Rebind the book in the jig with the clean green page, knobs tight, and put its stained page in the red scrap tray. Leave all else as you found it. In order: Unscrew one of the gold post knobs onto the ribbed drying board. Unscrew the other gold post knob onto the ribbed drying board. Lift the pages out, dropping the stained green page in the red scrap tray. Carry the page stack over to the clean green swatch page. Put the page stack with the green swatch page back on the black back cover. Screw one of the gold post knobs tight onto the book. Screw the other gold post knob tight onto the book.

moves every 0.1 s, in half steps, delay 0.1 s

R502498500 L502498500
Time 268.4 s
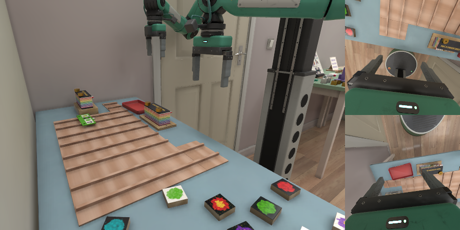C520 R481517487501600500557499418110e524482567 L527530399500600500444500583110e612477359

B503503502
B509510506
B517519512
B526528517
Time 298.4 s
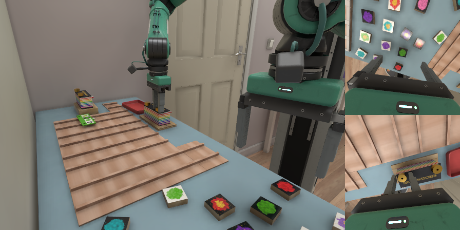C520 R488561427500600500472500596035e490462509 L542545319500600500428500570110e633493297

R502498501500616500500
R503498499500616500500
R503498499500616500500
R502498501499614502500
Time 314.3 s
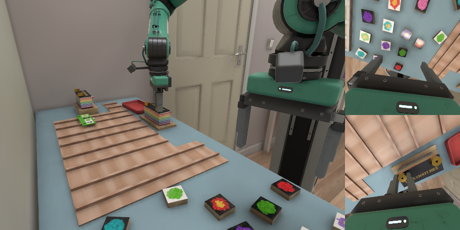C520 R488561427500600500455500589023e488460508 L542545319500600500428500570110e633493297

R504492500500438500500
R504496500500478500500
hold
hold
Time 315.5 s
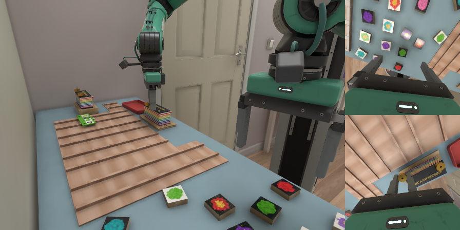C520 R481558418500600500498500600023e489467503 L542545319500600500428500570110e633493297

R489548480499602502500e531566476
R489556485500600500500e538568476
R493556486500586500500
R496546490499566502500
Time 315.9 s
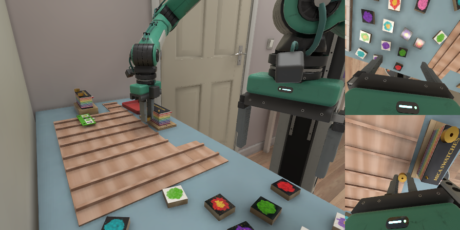C520 R478569414501600500568499574023e496481498 L542545319500600500428500570110e633493297

R498534495499538502500
R501524498
R502512501499502502500
R504504502500500500497
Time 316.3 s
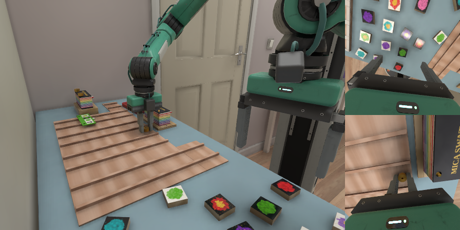C520 R477576412500600500583500555023e499485496 L542545319500600500428500570110e633492297

R504504502
hold
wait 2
R502498501500500500500
hold
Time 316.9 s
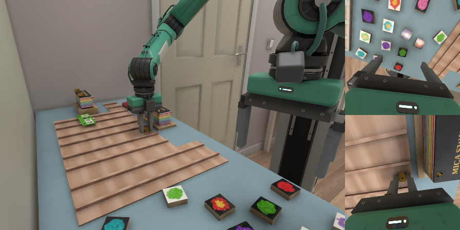C520 R477576412500600500584500555023e499485496 L542545319500600500428500570110e633493297

hold
hold
R502498501500500500515
hold
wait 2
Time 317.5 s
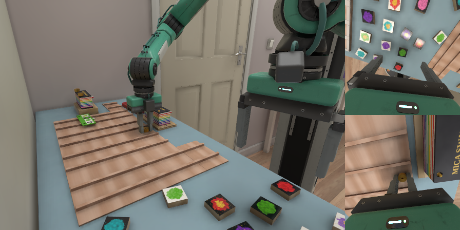C520 R477576412500600500584500555023e499485496 L542545319500600500428500570110e633493297

hold
hold
hold
R504488500
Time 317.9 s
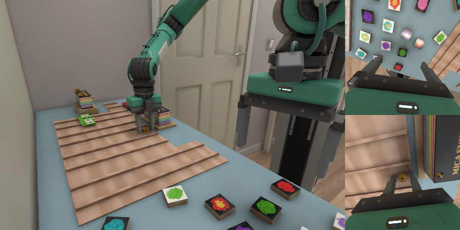C520 R477576412500600500584500555038e499485496 L542545319500600500428500570110e633493297

R504474500
R502450501
R502424501
R502416512500520500500
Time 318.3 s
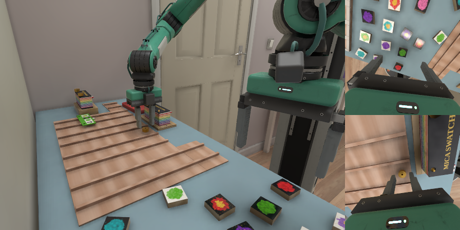C520 R477566412500600500584500555038e496480499 L542545319500600500428500570110e633493297

R501424529500550500500
R499448545500576500500
R499478556500594500500
R499492560500606500500
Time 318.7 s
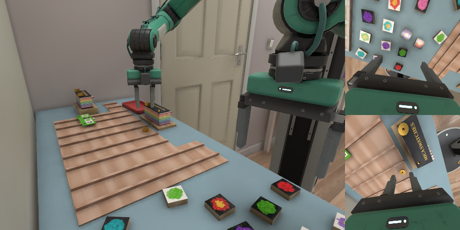C520 R477555421500600500600500505038e497473508 L542545319500600500428500570110e633493297

R497496559500606500500
R497496559500606500500e537492543
R499494562500606500500
R499494562499606502500
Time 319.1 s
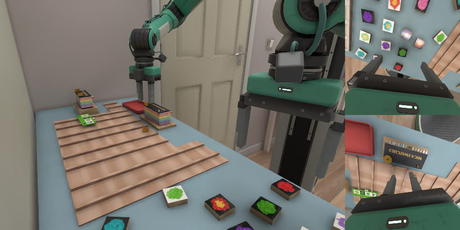C520 R476554434501600500573500431038e505470518 L542545319500600500428500570110e633493297

R497496559499606502500
R499500551500604500500
R500506537500594500500
R502512522502576501500
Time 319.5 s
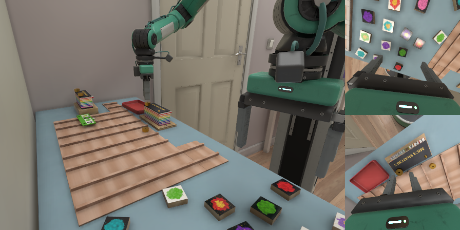C520 R475554445500600499505499400038e516472524 L542545320500600500428500570110e633493297

R503512508502550501500
R502506501500526500500
R502500501500510500500
hold
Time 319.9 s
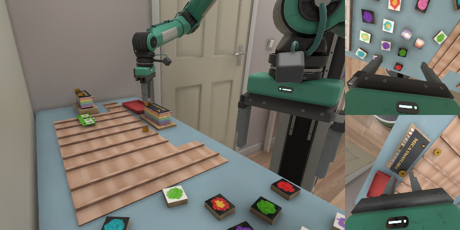C520 R475556446500600500480500402038e521477524 L542545319500600500428500570110e633493297

hold
R504502500500516500500
R504506500500538500500
R504510500499566502500
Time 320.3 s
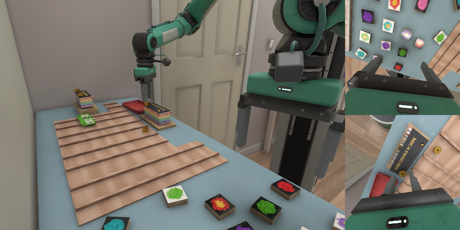C520 R475557446501600500467500406038e523480523 L542545319500600500428500570110e633493297

R504512500499588502500
R505514498500598500500
R505514498500592500500
R504510500502572501500
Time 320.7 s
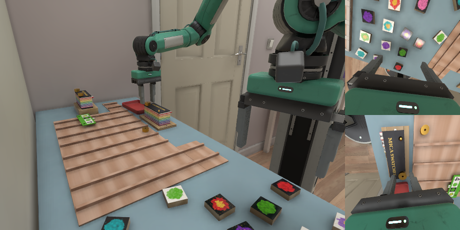C520 R475560446501600500415500448038e536493515 L542545319500600500428500570110e633493297

R504506502502548501500
R502502501499524502500
hold
hold
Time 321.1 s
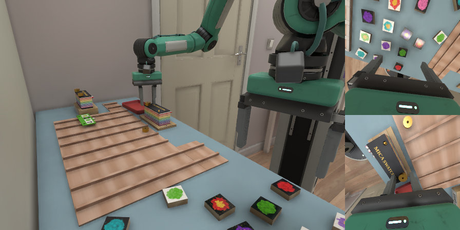C520 R476562446500600500405500469038e541497512 L542545319500600500428500570110e633493297

hold
R503498499500494500462
R503498499500486500500
R502498501500472500500
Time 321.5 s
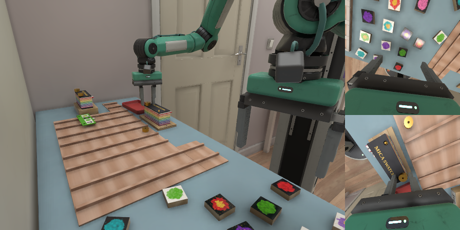C520 R475562446500600500407500464022e540497513 L542545319500600500428500570110e633493297

R502498501500458500500
R504498502502438501500e456462528
R504498502502420501500
R502498501500402500500
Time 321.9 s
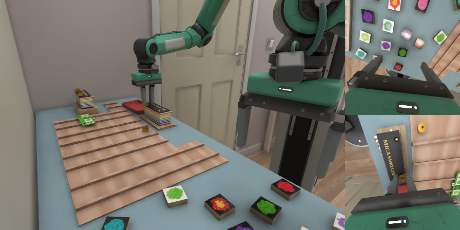C520 R475562446500600500430500428022e532489518 L542545319500600500428500570110e633493297

R502498501500392500500
R503496499502386501500
R503496499502386501500
R503496499500384500500
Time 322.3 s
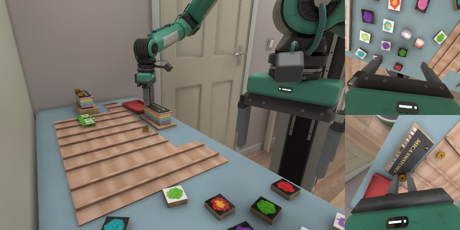C520 R476562446500600500507500400022e518475523 L542545320500600500428500570110e633493297

R503496499500388500500
R503496499502386501500
R503496499502386501500
R503496499502386501500
